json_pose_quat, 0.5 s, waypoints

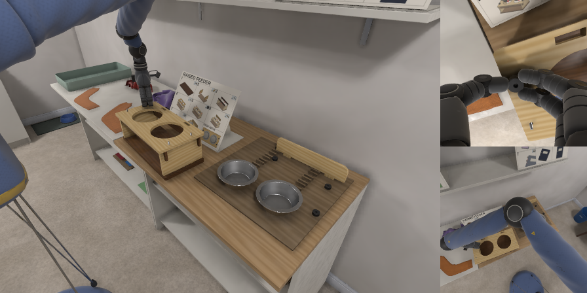R 802 179 156, 0 0 -100, -58 -81 0, 12, tips 0 -18 158, 15 16 160, -15 18 160. Base. Camera 55 -794 685, 68 48 -56, 57 -82 0
{"arm": {"position": [0.802, 0.179, 0.156], "rotation": [0.000, 0.952, -0.307, -0.001], "gripper": 0.012, "thumb": [0.000, -0.018, 0.158], "index": [0.015, 0.016, 0.160], "middle": [-0.015, 0.018, 0.160]}, "base": [0.000, 0.000, 0.000]}

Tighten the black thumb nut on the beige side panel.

{"arm": {"position": [0.804, 0.175, 0.156], "rotation": [0.001, 0.663, -0.748, 0.003], "gripper": 0.000, "thumb": [0.000, -0.015, 0.155], "index": [0.015, 0.012, 0.158], "middle": [-0.015, 0.012, 0.158]}, "base": [0.000, 0.000, 0.001]}
